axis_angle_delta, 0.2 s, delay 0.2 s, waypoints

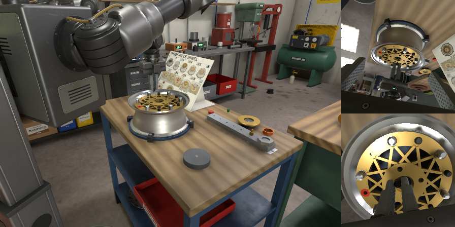R 471 -136 182, 0 -1 -100, 85 -53 1, 12. L 535 110 306, -21 -60 -77, 94 -33 0, 110. Base. Camera -295 -621 477, 80 42 -43, 46 -89 -1

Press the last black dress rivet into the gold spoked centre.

right position: -1.1 6.6 -2.4; rotation: 0.05 -0.02 1.00 7.6; gripper: 0.0
left position: 0.0 0.0 0.1; rotation: -0.14 0.23 -0.96 0.2
base: 0.0 0.0 0.0
